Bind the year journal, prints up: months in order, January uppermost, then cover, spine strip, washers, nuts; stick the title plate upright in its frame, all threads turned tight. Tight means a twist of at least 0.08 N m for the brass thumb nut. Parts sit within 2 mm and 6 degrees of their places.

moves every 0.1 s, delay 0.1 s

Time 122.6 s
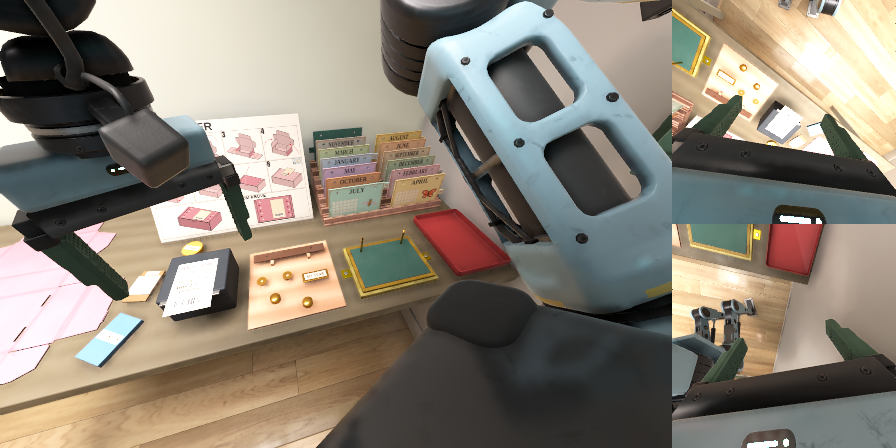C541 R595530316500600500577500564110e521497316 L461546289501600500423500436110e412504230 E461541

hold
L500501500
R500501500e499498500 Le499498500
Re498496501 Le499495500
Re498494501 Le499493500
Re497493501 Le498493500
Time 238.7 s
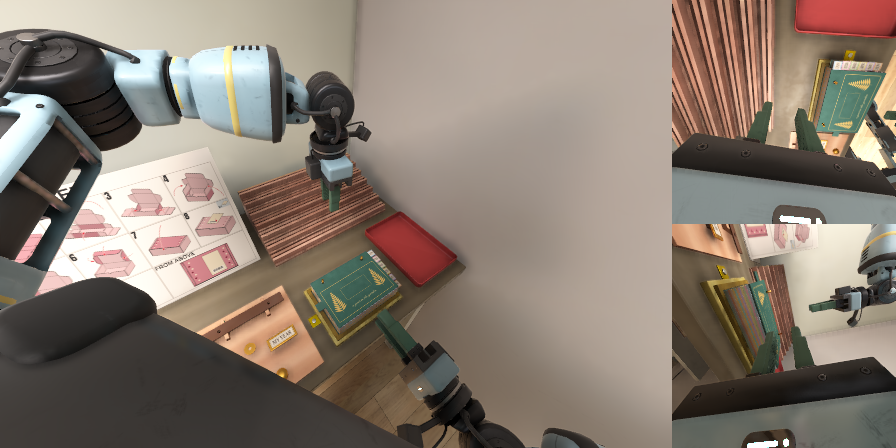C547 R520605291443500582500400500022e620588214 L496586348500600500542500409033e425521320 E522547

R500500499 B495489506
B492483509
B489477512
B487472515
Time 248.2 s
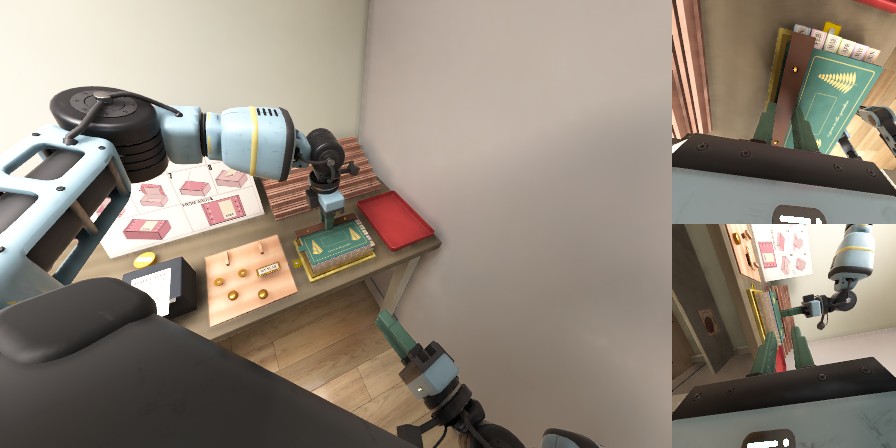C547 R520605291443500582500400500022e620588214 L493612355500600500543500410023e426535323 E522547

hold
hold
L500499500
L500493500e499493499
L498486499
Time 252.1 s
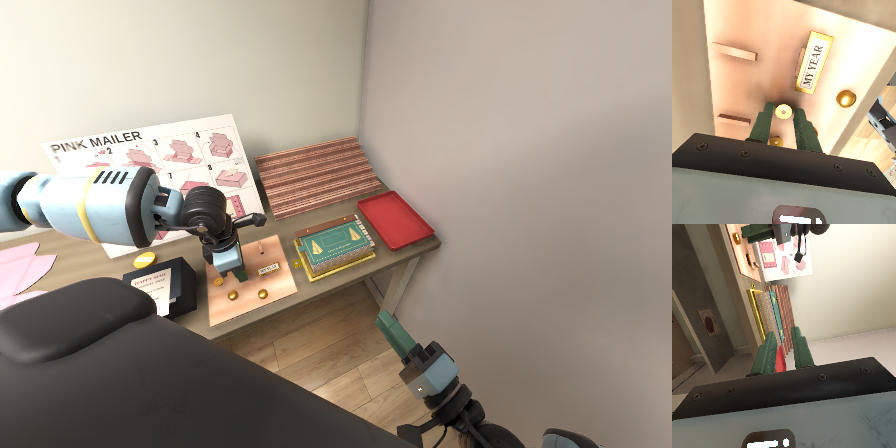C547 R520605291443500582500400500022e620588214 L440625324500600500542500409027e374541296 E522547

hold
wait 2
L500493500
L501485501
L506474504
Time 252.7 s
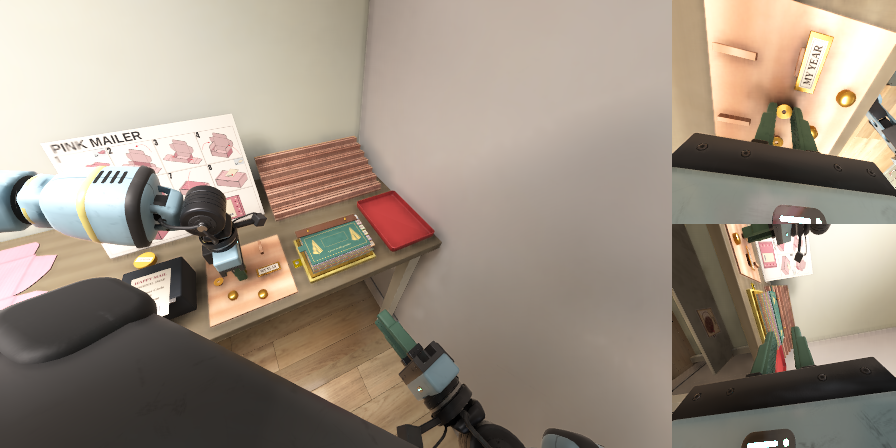C547 R520605291443500582500400500022e620588214 L440624324500600500542500409021e374541295 E522547

L512466507
L520462512
L528465516
L537478520e533483528
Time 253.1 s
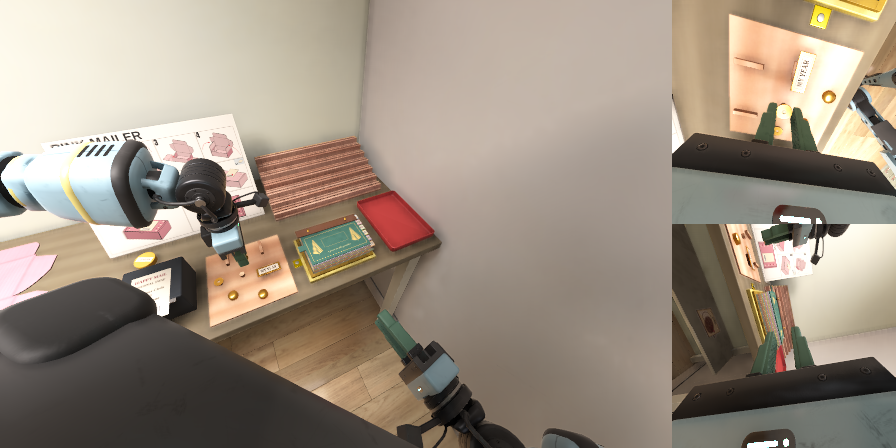C547 R520605291443500582500400500022e620588214 L447608328500600500542500409021e379536300 E522547

L542491523
L545499525
L545503525
L545504525
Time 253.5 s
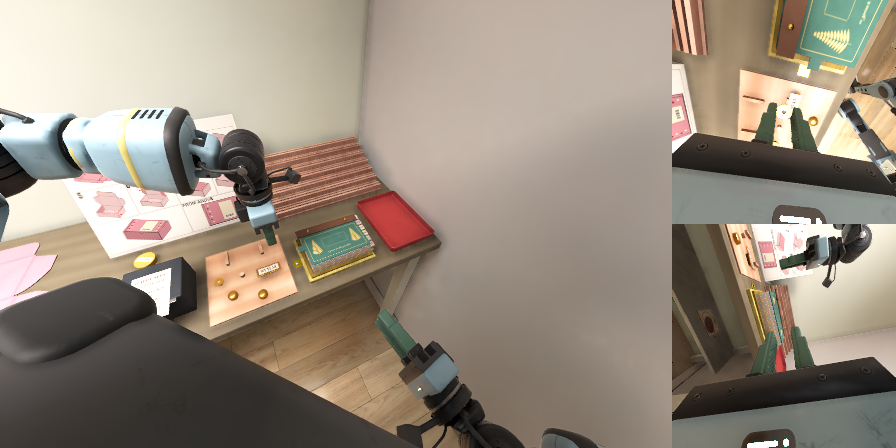C547 R520605291443500582500400500022e620588214 L462604337500600500542500409021e392532310 E522547

L545504525e547498520
L546503525
L545503525
L541503523
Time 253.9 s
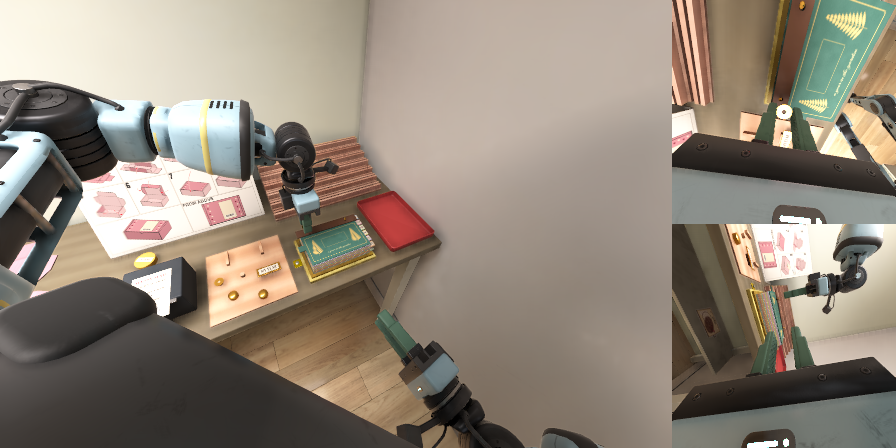C547 R520605291443500582500400500022e620588214 L482606348500600500542500409021e413532320 E522547

L536503521500500500500
L526502515
L516501509
L507500505
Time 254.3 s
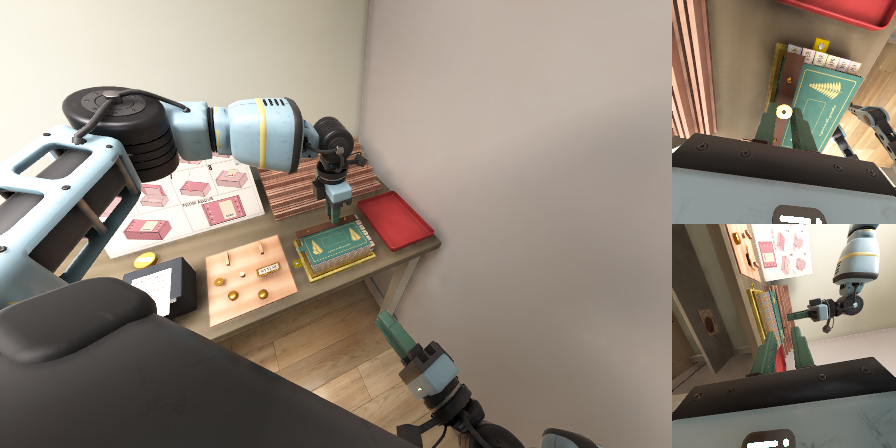C547 R520605291443500582500400500022e620588214 L498607357500600499542500409021e431535323 E522547

hold
L500500500
hold
hold
hold
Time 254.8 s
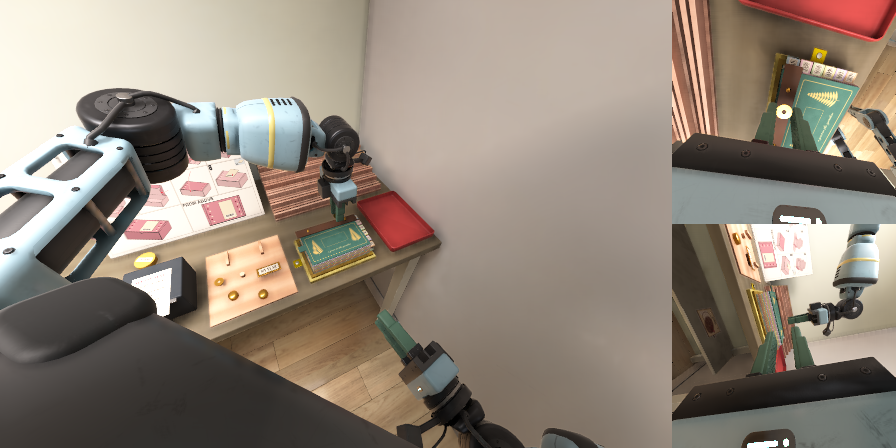C547 R520605291443500582500400500022e620588214 L500607359500600500542500409021e433535323 E522547

hold
L505502502
L511504504
L513506505
L512505505
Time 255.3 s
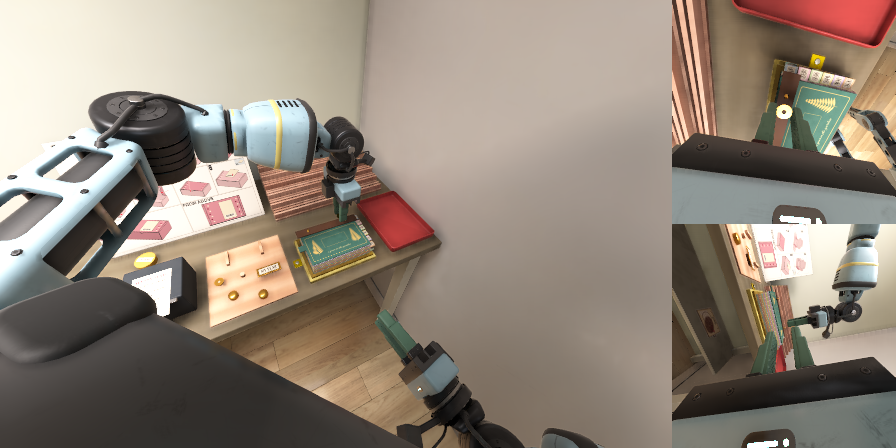C547 R520605291443500582500400500022e620588214 L503608360500600500542500409021e436536324 E522547

L507505504
L503505501
L500504500
L500504500
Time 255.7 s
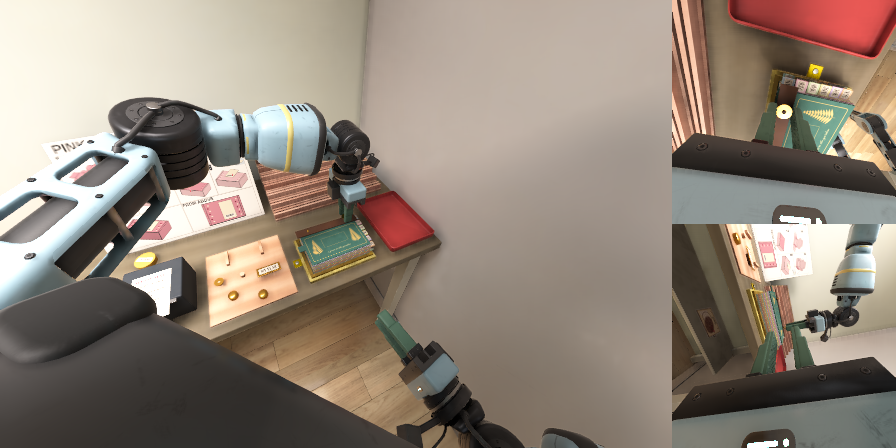C547 R520605291443500582500400500022e620588214 L505610361500600500542500409021e440538324 E522547

L500504500
L500504500
hold
hold
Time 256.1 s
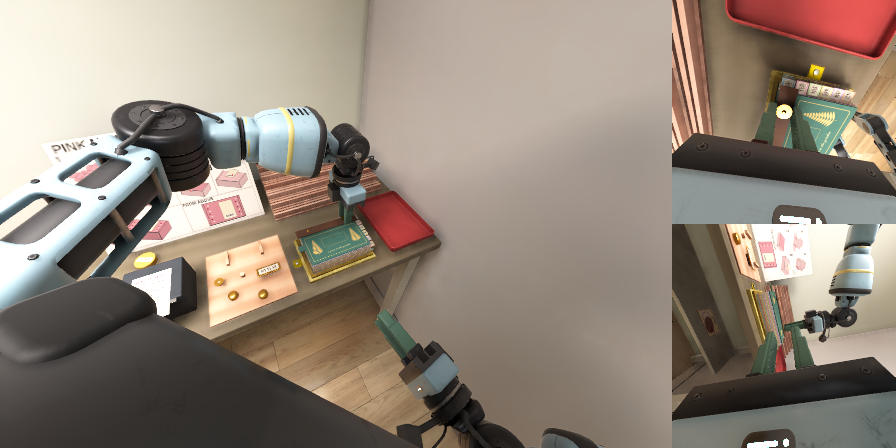C547 R520605291443500582500400500022e620588214 L505612361500600500542500409021e440539324 E522547

hold
L500501500
L500502500500500500511
hold
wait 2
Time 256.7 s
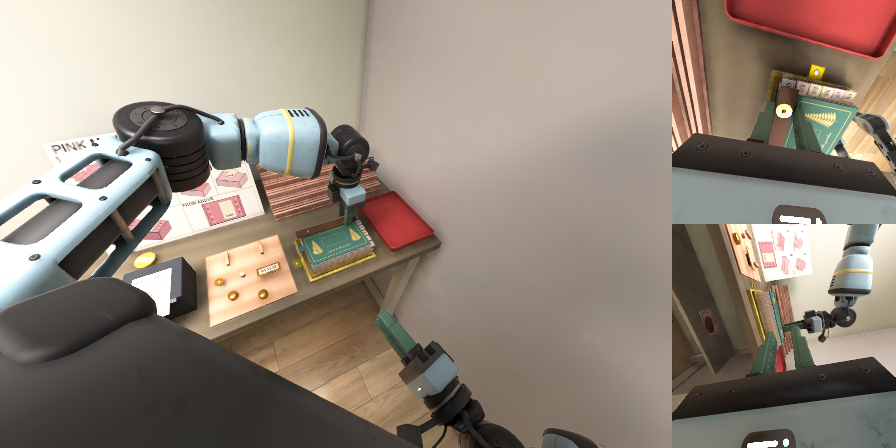C547 R520605291443500582500400500022e620588214 L505612361500600500542500409032e440539324 E522547

L500499500
L500493500
L498486499
L488480493500500500497
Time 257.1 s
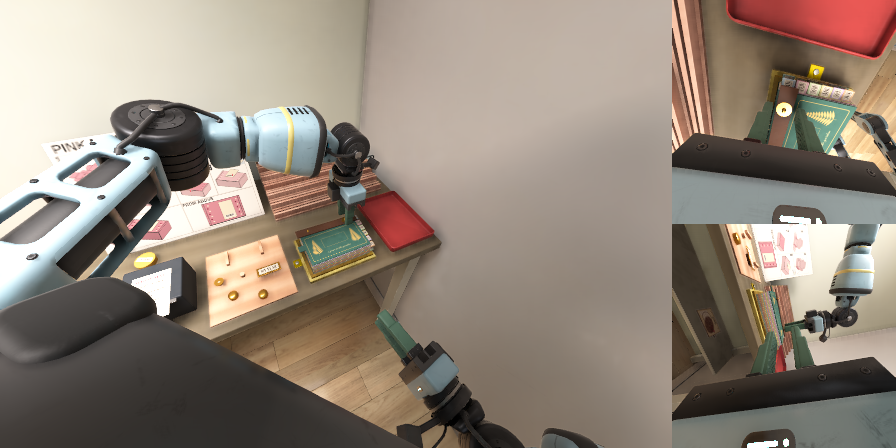C547 R520605291443500582500400500022e620588214 L505610361500600500542500409032e440538324 E522547

L475478487
L462485481e455484496
L454495476e450487493
L451500474e448494490
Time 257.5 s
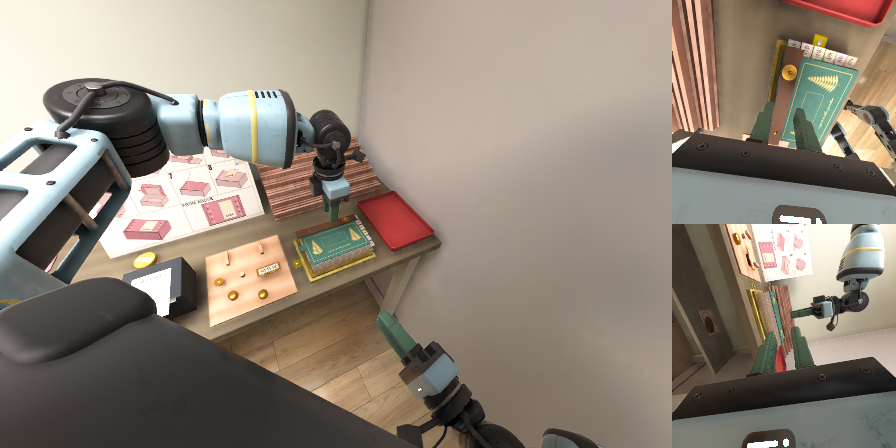C547 R520605291443501582500400500022e620588214 L493603354500600500542500409029e427532323 E522547

L451500474500500500500
L451500474
L451500474
L451500474
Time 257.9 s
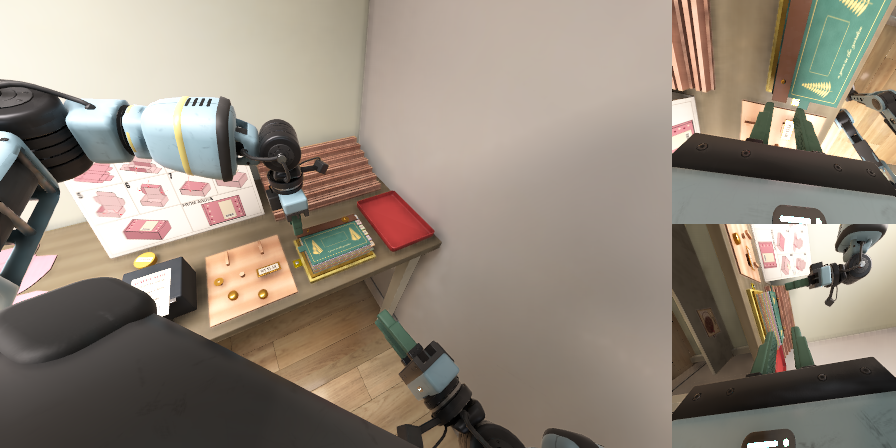C547 R520605291443500582500400500022e620588214 L472603342500600501542500409029e404531316 E522547

L450500474
L450500474e453506466
L451502475e456508463
L453509475
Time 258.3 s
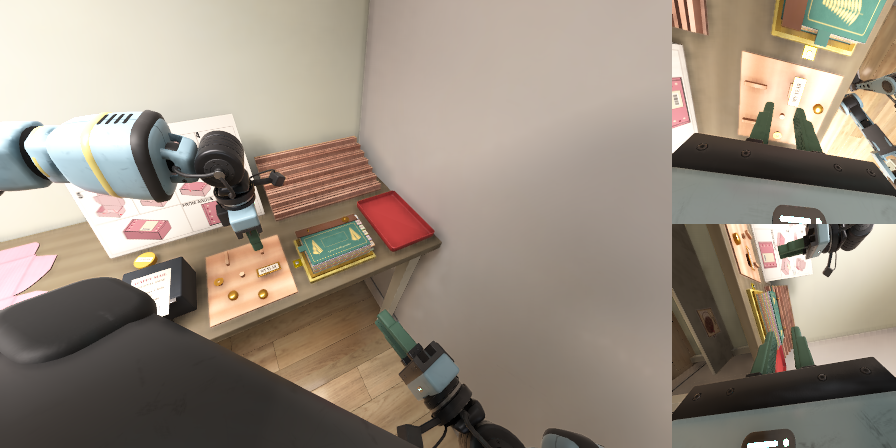C547 R520605291443500582500400500022e620588214 L450603331500600501542500409029e383533303 E522547

L456517476
L462526480
L469530484
L479525489
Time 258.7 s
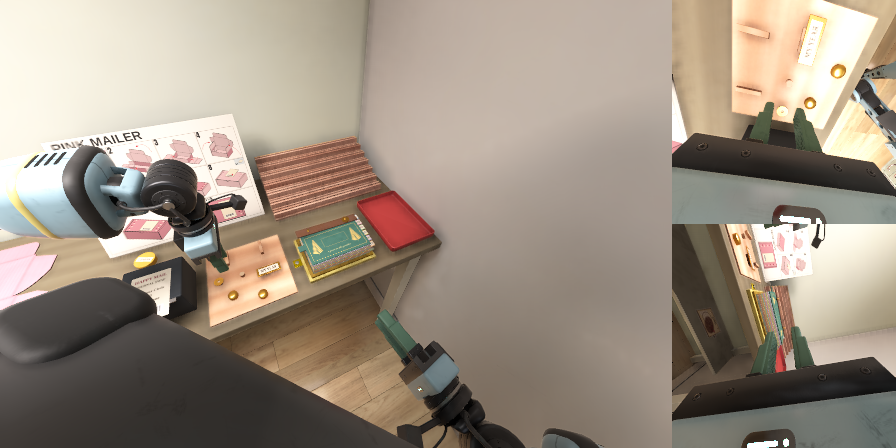C547 R520605291443500582500400500022e620588214 L432612321500600500542500409029e367540286 E522547

L487516493
L494508497
hold
hold
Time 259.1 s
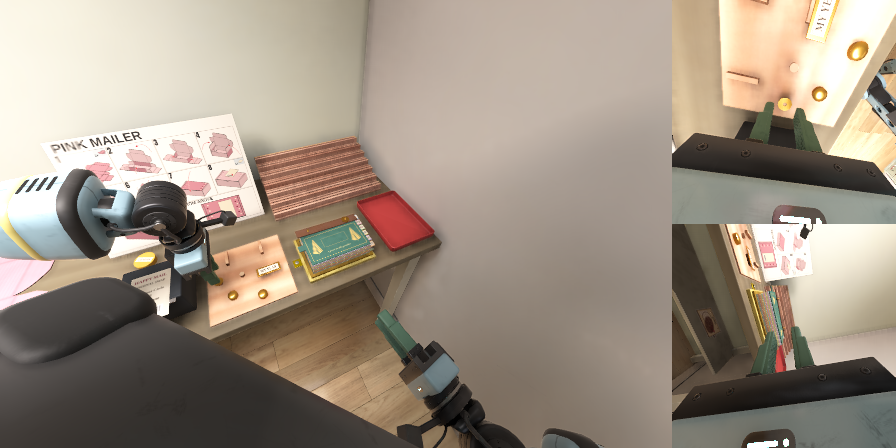C547 R520605291443500582500400500022e620588214 L427618318500600500542500409029e363543280 E522547

hold
hold
L500507499
L499515498
L499517498
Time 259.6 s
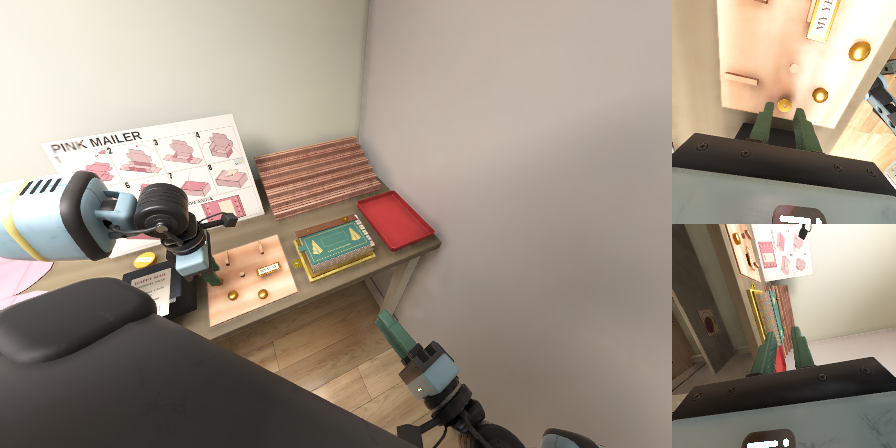C547 R520605291443500582500400500022e620588214 L427620318500600500542500409029e363543280 E522547

L500514500
L500509500
hold
hold
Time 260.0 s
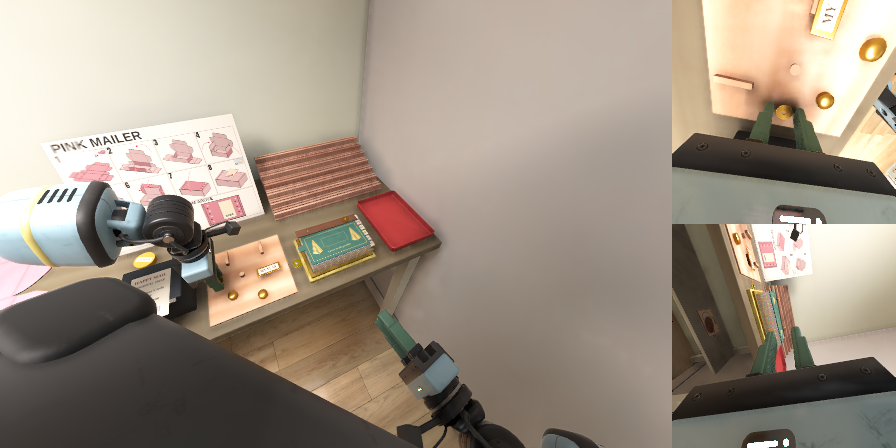C547 R520605291443500582500400500022e620588214 L427625318500600500542500409029e364544282 E522547

hold
L500499500500500500471
hold
hold
hold
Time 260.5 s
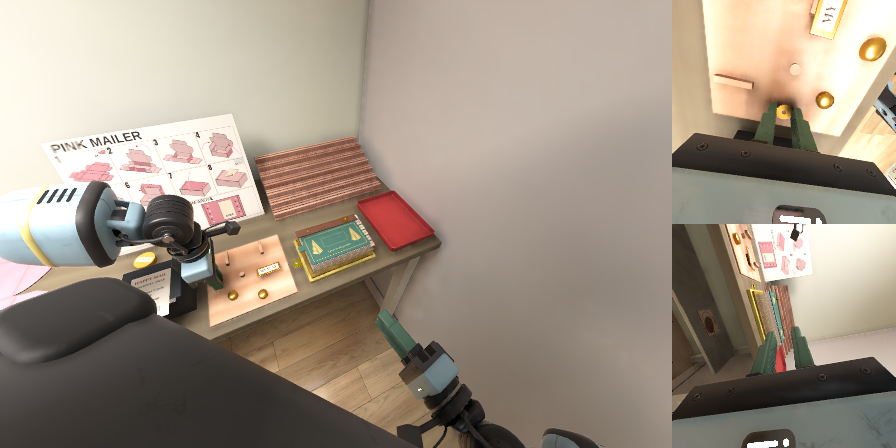C547 R520605291443500582500400500022e620588214 L427625318500600500542500409021e364544282 E522547

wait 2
L500494500
L501486500
L505475503
L510465506
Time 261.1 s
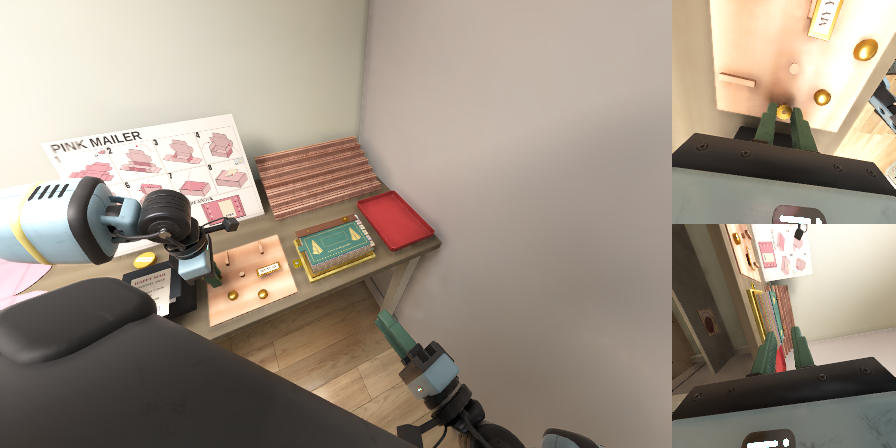C547 R520605291443500582500400500022e620588214 L427621318500600500542500409021e364544281 E522547

L518461511
L525464515
L534477520e525484536
L541491524e534483541
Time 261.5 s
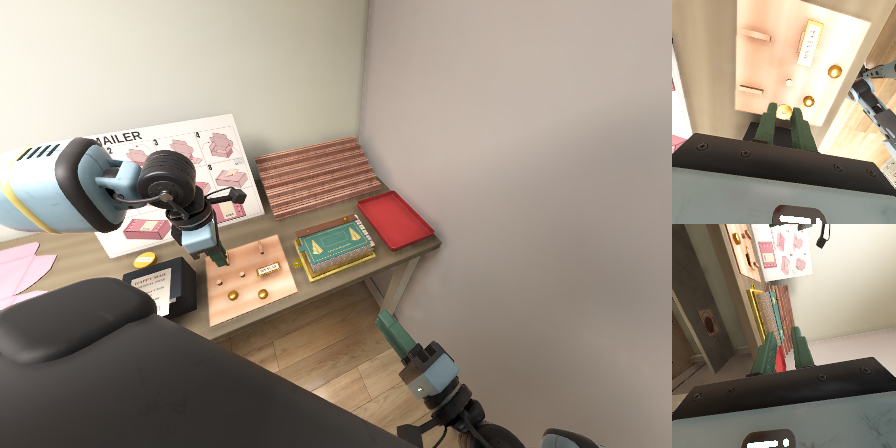C547 R520605291443500582500400500022e620588214 L436605323500600500542500409021e367540287 E522547

L544500526e539485541
L544504526e540490537
L544504526e543493534
L544504525e543495530
